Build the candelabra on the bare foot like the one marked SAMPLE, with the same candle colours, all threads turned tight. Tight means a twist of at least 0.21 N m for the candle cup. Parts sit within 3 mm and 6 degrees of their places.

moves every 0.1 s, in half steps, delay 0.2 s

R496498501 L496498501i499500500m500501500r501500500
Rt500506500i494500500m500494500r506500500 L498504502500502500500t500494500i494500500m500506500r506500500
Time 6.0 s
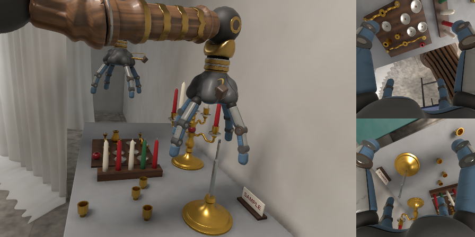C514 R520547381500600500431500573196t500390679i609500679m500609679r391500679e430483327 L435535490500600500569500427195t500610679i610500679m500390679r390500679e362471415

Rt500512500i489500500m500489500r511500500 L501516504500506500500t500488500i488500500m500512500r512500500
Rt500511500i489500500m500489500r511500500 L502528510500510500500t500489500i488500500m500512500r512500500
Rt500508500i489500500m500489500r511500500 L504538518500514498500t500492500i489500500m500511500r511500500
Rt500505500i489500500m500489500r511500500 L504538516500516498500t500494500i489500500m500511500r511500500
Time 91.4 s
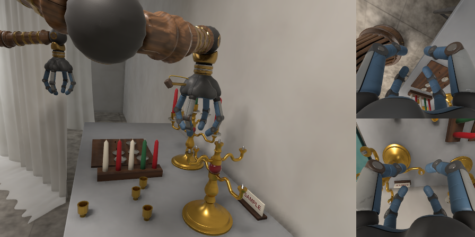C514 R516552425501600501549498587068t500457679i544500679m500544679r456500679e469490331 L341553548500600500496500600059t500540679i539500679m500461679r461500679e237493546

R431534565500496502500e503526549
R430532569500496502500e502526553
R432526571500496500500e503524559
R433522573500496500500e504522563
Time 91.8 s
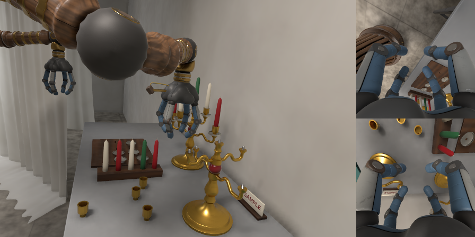C514 R501560440500600501546499589068t500457679i544500679m500544679r456500678e469497340 L341553548500600500496500600059t500540679i539500679m500461679r461500679e237493546

R440520577500496500500e506516570
R447522582500496500500e506514579
R458528586502496500500e503512584
R469536587502496500500e499512584
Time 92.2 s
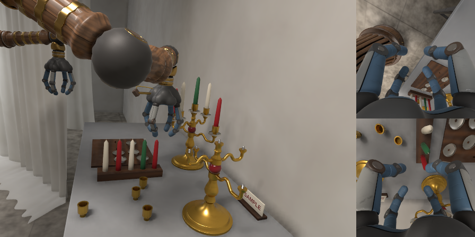C514 R487566457501600500543500590068t500457679i544500679m500544679r456500678e470501354 L341553548500600500496500600059t500540679i539500679m500461679r461500679e237493546

R470550577e492516580
R468564565500496500500
R464574549
R461582538502496500500
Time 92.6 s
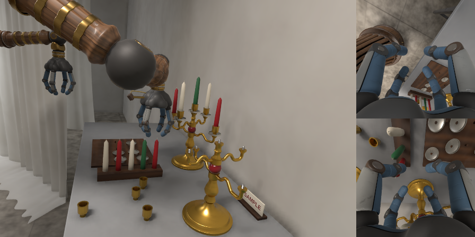C514 R479575476500600500541500591068t500457679i544500679m500544679r456500678e470504372 L341553548500600500496500600059t500540679i539500679m500461679r461500679e237493546

R464588529e473534535
R470586523502496500500e476530530
R480570513e478526521
R491548504e484518512
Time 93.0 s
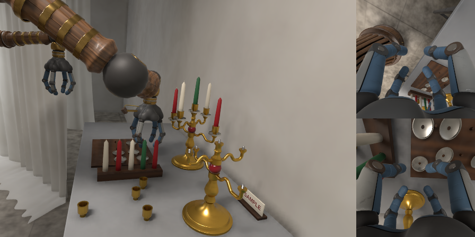C514 R470593487500600499538501592068t500457679i544500679m500544679r456500678e465511383 L341553548501600500496500600059t500540679i539500679m500461679r461500679e237493546

R498524498
hold
hold
R500498498
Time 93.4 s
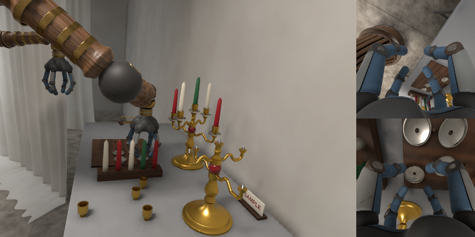C514 R467605489500600499537501593068t500457679i544500679m500544679r456500678e461515386 L341553548501600500496500600059t500540679i539500679m500461679r461500679e237493546

hold
hold
R502498498
R503500495
R503500495
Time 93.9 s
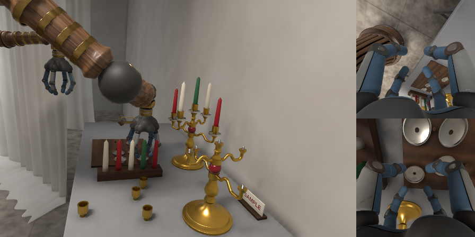C514 R467605489500600500537500593068t500457679i544500679m500544679r456500678e461515386 L341553548501600500496500600059t500540679i539500679m500461679r461500679e237493546

hold
hold
R499510496
R501524496
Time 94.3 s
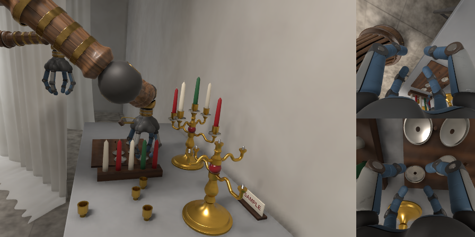C514 R468605489500600500537500593068t500457679i544500679m500544679r456500678e461515386 L341553548501600500496500600059t500540679i539500679m500461679r461500679e237493546

R501528496
R499524496
hold
R500502498
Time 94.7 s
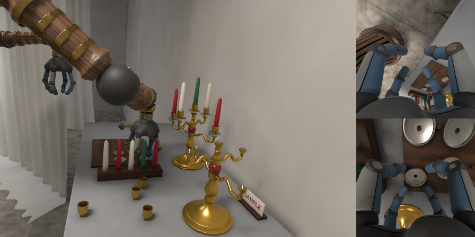C514 R468610488500600500537500593068t500457679i544500679m500544679r456500678e460517386 L341553548501600500496500600059t500540679i539500679m500461679r461500679e237493546

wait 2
Rt500503500i497500500m500497500r502500500
R502498498502498500500t500506500i494500500m500495500r504500500
hold
Rt500506500i494500500m500495500r504500500
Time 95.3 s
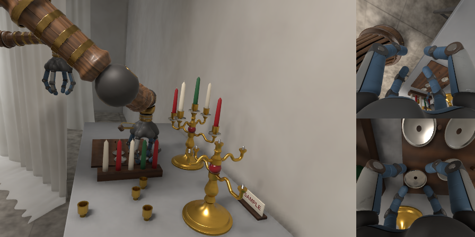C514 R468611488500600500537500593065t500458679i543500679m500543679r457500678e459518387 L341553548501600500496500600059t500540679i539500679m500461679r461500679e237493546

Rt500505500i494500500m500495500r504500500
R499498496500498500500t500506500i494500500m500495500r504500500
Rt500506500i494500500m500495500r504500501
R500500498500502500500t500500499i500499499m500500499r504500500
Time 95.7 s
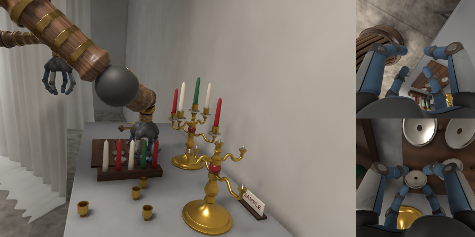C514 R468611488500600500536500593052t500465679i536500679m500537679r462500679e459518386 L341553548501600500496500600059t500540679i539500679m500461679r461500679e237493546

R500500498t500504498i495499498m500495498r503500499
R500496498t500509496i488499495m500488495r509500496
R501478496t500513495i481500492m500482493r515500493
R505454493t500514494i480500491m500480492r517500492e516480496
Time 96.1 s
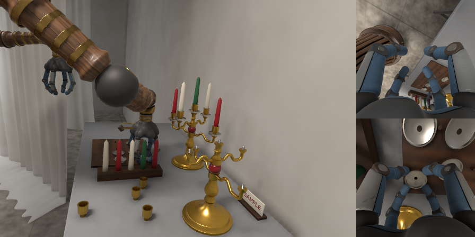C514 R468611488500600500536500593051t500467679i535500679m500537679r464500679e459518386 L341553548501600500496500600059t500540679i539500679m500461679r461500679e237493546

R513428485e526470486
R523408476e530466477
R532400468e531462472
R535402463e530460469
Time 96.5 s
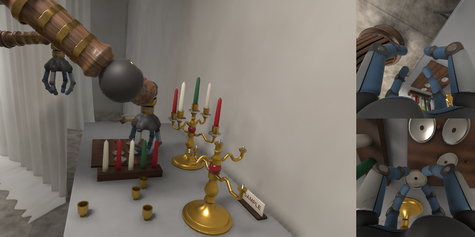C514 R470599486501600500536499593049t500468679i533501679m500536679r465500678e463514383 L341553548501600500496500600059t500540679i539500679m500461679r461500679e237493546

R536410453e526464463
R536416442e522466454
R537426430e518468443
R541434421e514472435
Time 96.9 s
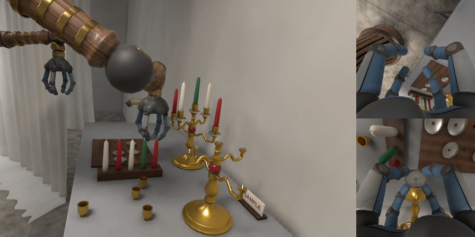C514 R478578478501600501536499593049t500468679i533501679m500536679r465500678e469506374 L341553548501600500496500600059t500540679i539500679m500461679r461500679e237494546

R544446416e509474432
R550454415e505474433
R557460415e504474437
R561462416e503474440
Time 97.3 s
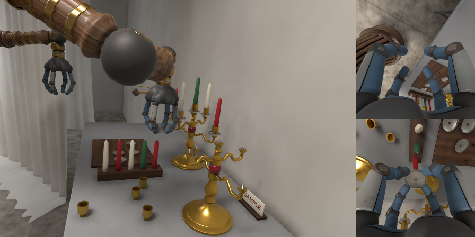C514 R487564460500600501536499593048t500468679i533501679m500536679r465500678e472500358 L341553548501600500496500600059t500540679i539500679m500461679r461500679e237493546

R563464418e500474445
R564462420e499472449
R561464418e497472451
R561464418e498470453
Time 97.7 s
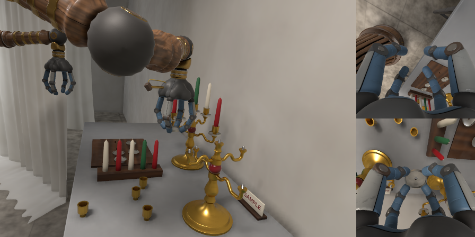C514 R501556442500600501536499593048t500468679i533501679m500536679r465500678e471494343 L341553548501600500496500600059t500540679i539500679m500461679r461500679e237494546

R564464420e496470458
R564466420e497470462
R563466418e496472464
R561466418e496470466
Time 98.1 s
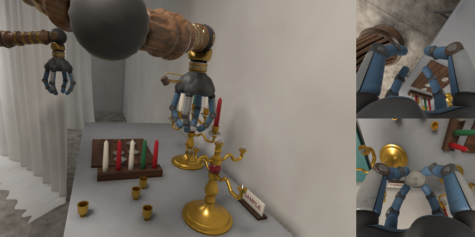C514 R515548424500600501536500593048t500468679i533501679m500536679r465500678e470488331 L341553548501600500496500600059t500540679i539500679m500461679r461500679e237493546

R560472421m501481492e495474470
R555480426e497478476
R541496446
R523512466
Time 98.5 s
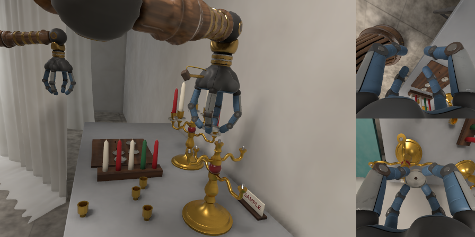C514 R529542406500600501536500593048t500468679i533501679m500536679r465500678e468482322 L341553548500600500496500600059t500540679i539500679m500461679r461500679e237493546

R509512486
hold
R496498501
hold
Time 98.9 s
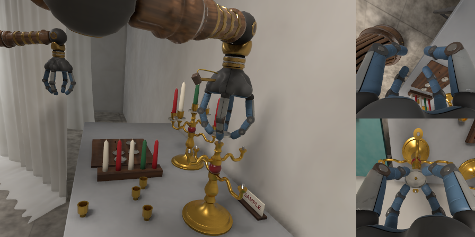C514 R534544399500600501536500593048t500468679i533500679m500536679r465500678e467481319 L341553547500600500496500600059t500540679i539500679m500461679r461500679e237494546

hold
hold
R496498501
R494498501
hold
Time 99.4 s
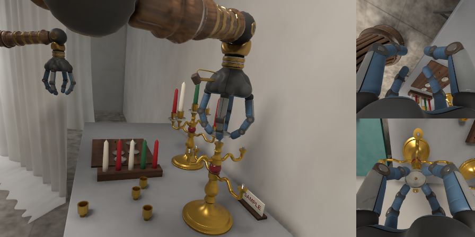C514 R534544400500600500536500593048t500468679i533500679m500536679r465500678e467481319 L341553548500600500496500600059t500540679i539500679m500461679r461500679e237494546

hold
hold
R498504498
R496512499502502502500
R496516499
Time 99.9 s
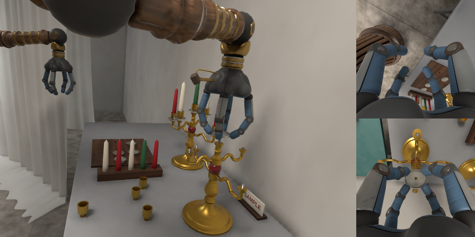C514 R534544400500600500536500593048t500468679i533500679m500536679r465500678e467481319 L341553548500600500496500600059t500540679i539500679m500461679r461500679e237494546

R498514498
R498512498
R498512498
hold
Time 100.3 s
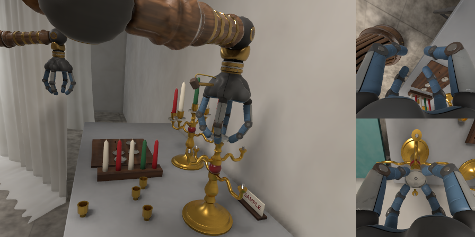C514 R533548400499600501537499593048t500468679i533500679m500536679r465500678e466484319 L341553548500600500496500600059t500540679i539500679m500461679r461500679e237494546

hold
hold
Rt500510496i486500494m501486494r512499495
Rt500503498i495500498m500495498r504500498
R498498500t500499500i501500500m500501500r499500500
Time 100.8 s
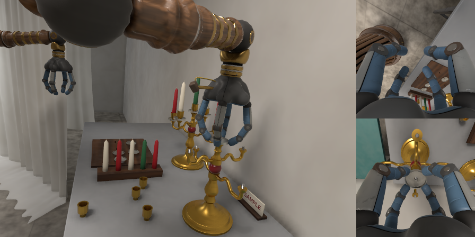C514 R533549400499600501537499593049t500467679i534501679m500536679r465500678e466485320 L341553548500600500496500600059t500540679i539500679m500461679r461500679e237494546

Rt500499500i501500500m500501500r499500500
Rt500498500i502500500m500502500r499500500
R498498498t500498500i502500500m500502500r498500500
Rt500493500i506500500m500505500r494500500
Rt500491500i508500500m500507500r491500501
Rt500493500m500504500r494500501
Rr498500500
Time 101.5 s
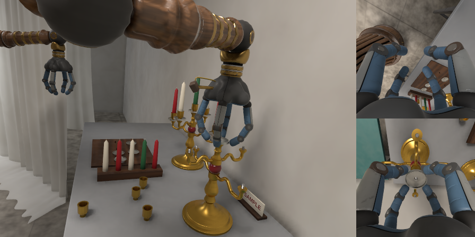C514 R533549400499600501537499593060t500461679i539501679m500541679r460500678e466485320 L341553548500600500496500600059t500540679i539500679m500461679r461500679e237494546

hold
hold
R498494498
R498478498
R494462499500498500500
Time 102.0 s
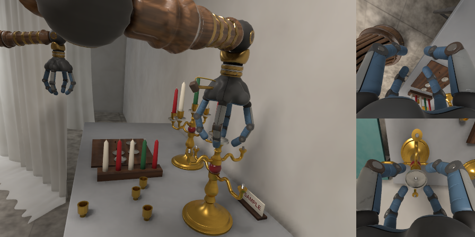C514 R533549400499600501537499593068t500456679i544501679m500544679r456500679e466485320 L341553548500600500496500600059t500540679i539500679m500461679r461500679e237494546

R478460501500488500500e505478493
R457468500500478500500e496482482
R430482500500472500500e486496474
R410496502500468500500
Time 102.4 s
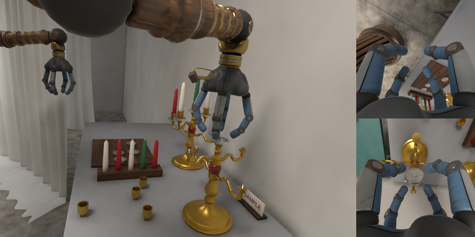C514 R530542400499600501531499595068t500456679i544501679m500544679r456500679e466482318 L341553548500600500496500600059t500540679i539500679m500461679r461500679e237494546

R406518501500466500500
R412538500498466502500
R424558499498466502500
R434574499500466502500e474530483
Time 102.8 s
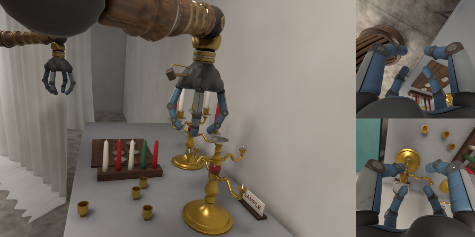C514 R512544400500600501507499600068t500456679i544501679m500544679r456500679e460483310 L341553547500600500496500600059t500540679i539500679m500461679r461500679e237493546

R443584495500466500500
R450586489500466500500
R457588483500466500500
R462588478500468500500
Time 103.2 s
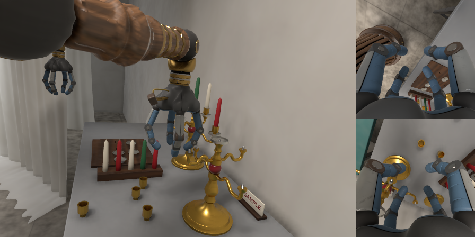C514 R498561400500600500480500598068t500456679i544501679m500544679r456500679e454490306 L341553548500600500496500600059t500540679i539500679m500461679r461500679e237494546

R462590478500468500500
R466590475500468500500e474518485
R470588476500468500500e479514488
R477584479500470500500e484514493
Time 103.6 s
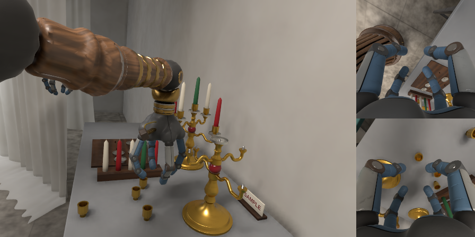C514 R489582395500600500456500590068t500456679i544501679m500544679r456500679e446497302 L341553548500600500496500600059t500540679i539500679m500461679r461500679e237494546

R485566487502478500500
R494544491500488498500
R497520495500494498500
R498504498
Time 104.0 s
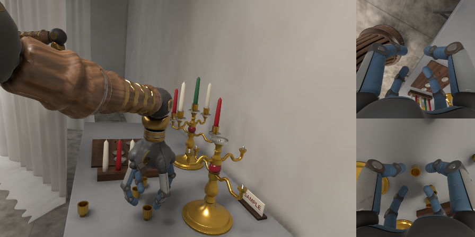C514 R485598391500600500439500579068t500456679i544501679m500544679r456500679e442500300 L341553548500600500496500600059t500540679i539500679m500461679r461500679e237494546

hold
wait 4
R500500500
hold
R500498498
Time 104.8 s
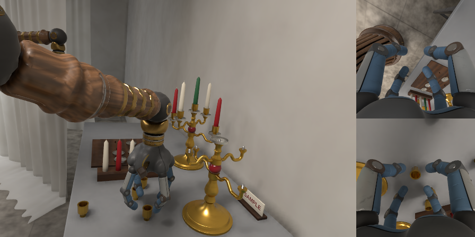C514 R485600391500600500438500578068t500456679i544501679m500544679r456500679e442501301 L341553548500600500496500600059t500540679i539500679m500461679r461500679e237494546

hold
hold
R498518500t500506500i493499500m500494500r505500501
R498536500t500512500i488499500m500488500r511500501
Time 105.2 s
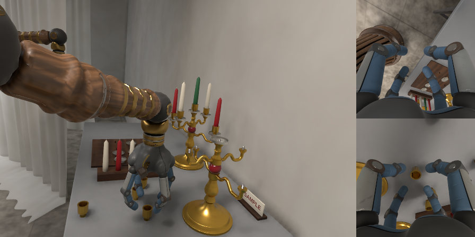C514 R486600391500600500438500578068t500456679i544501679m500544679r456500679e442501301 L341553548500600500496500600059t500540679i539500679m500461679r461500679e237494546

R498540500t500506500i495500500m500495500r505500500
R498534498t500505498i492500497m500492497r507500497
R498518498t500503499i496500499m500497499r504500499
Ri495500498m500495499r505500499
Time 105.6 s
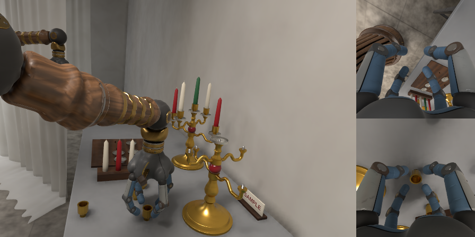C514 R486607391500600500438500578051t500465679i536500680m500536679r463500680e441504302 L341553548500600500496500600059t500540679i539500679m500461679r461500679e237494546

Rt500507498i490500497m500491497r510500497
Rt500510495i485500493m500485493r516500493
Rt500500501i502500502m500501502r499500502
Rt500498503i503500504m500503504r497500504
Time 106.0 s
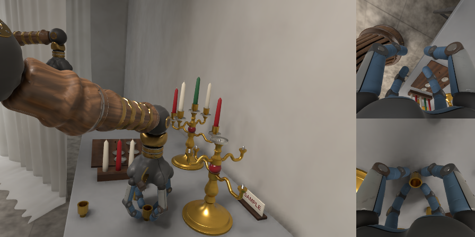C514 R486609391500600500438500578041t500469678i530500677m500530677r470500677e441505303 L341553548500600500496500600059t500540679i539500679m500461679r461500679e237494546

Rt500498503i508500504m500509504r492500504
Rt500503501
Rt500504500
R498500498500498500500t500504500
